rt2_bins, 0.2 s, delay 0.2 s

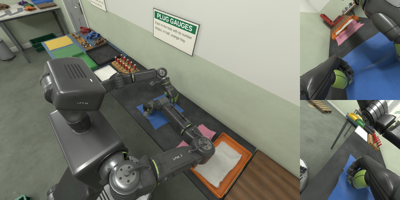R 380 95 14, 0 3 -100, 0 100 3, 0, tips 15 45 121, 20 61 125, 4 60 124, -12 58 121, -28 61 109. L 563 76 14, 1 -2 -100, 0 100 -2, 0, tips 16 -46 121, 21 -59 124, 4 -59 124, -13 -56 122, -28 -58 109. Base. Camera 42 -350 794, 41 51 -75, 77 -64 -1

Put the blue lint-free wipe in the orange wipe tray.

0 128 128 130 128 128 128 255 128 124 130 128 130 129 128 128 128 128 128 128 128 130 128 128 128 127 128 128 128 255 128 128 128 128 128 128 129 129 128 128 128 128 128 128 128 128 128 128
